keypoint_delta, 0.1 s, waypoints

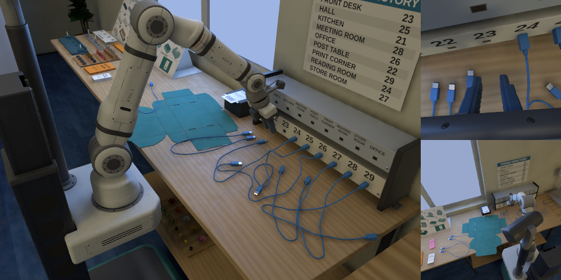R 216 647 1079, 37 91 19, 46 0 -89, 25. Base. Camera 745, 0 55 84, 100 0 0

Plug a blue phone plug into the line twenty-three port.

R474499515503501497499501495 B500500500
